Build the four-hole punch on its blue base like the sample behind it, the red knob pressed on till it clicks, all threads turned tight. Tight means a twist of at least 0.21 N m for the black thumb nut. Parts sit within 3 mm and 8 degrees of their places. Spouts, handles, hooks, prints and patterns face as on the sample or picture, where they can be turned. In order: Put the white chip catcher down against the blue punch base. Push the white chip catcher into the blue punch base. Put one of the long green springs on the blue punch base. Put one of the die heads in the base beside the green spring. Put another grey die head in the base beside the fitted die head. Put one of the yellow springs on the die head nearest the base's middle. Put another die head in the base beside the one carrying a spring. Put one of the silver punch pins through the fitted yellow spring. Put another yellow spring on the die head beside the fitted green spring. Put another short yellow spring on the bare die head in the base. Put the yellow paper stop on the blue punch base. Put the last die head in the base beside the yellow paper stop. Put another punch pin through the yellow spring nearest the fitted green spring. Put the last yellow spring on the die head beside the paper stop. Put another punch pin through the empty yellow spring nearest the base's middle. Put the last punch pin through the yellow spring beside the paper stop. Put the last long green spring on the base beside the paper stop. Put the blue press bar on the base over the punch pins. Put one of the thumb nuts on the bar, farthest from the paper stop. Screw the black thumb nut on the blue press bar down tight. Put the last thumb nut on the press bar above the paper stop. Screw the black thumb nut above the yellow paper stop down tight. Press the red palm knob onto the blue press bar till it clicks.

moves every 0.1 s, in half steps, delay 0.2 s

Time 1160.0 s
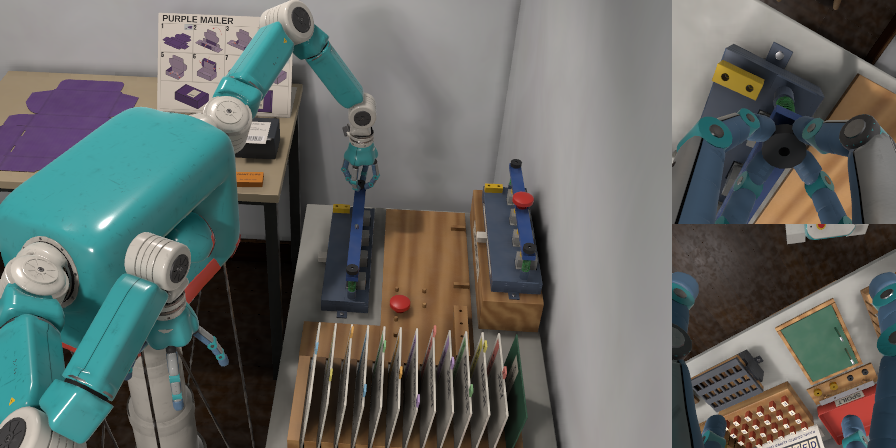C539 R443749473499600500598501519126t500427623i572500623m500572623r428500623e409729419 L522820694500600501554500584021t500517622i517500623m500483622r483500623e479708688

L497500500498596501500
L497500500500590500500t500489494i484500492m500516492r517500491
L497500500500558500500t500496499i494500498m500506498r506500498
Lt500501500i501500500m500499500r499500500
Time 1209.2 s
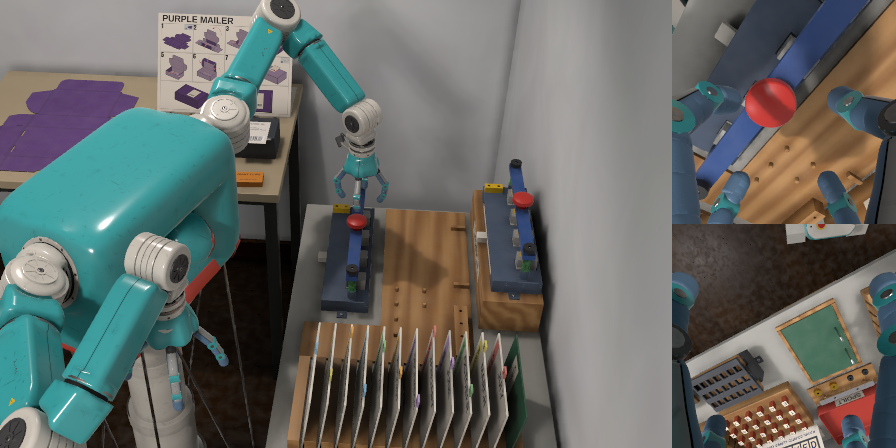C539 R443749473499600500598501519126t500427623i572500623m500572623r428500623e409729419 L522799655501600500521500598075t500544623i543500623m500456623r456500623e471706690

L502486503
L500494500
hold
hold
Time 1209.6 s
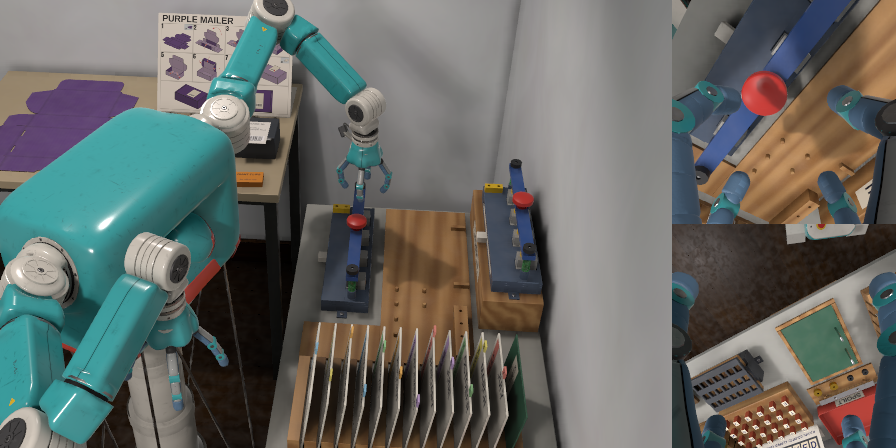C539 R443749473499600500598501519126t500427623i572500623m500572623r428500623e409729419 L523795656501600500521500598075t500544623i543500623m500456623r456500623e470705690

hold
hold
L501498502
hold
L500498500
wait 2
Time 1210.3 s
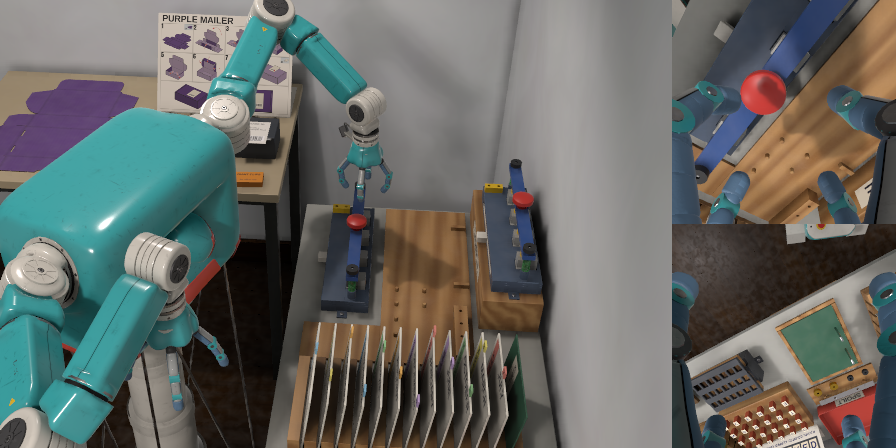C539 R443749473499600500598501519126t500427623i572500623m500572623r428500623e409729419 L523795656501600500521500598075t500544623i543500623m500456623r456500623e470705690

hold
hold
hold
hold
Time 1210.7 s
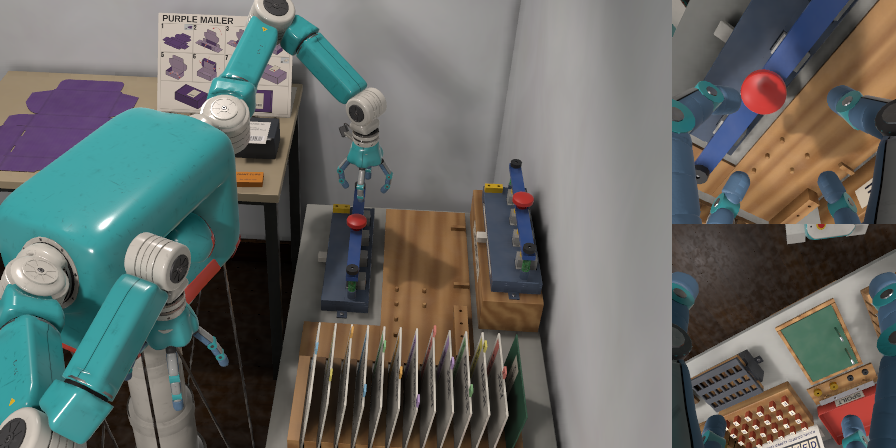C539 R443749473499600500598501519126t500427623i572500623m500572623r428500623e409729419 L523795656501600500521500598075t500544623i543500623m500456623r456500623e470705690

hold
hold
hold
hold
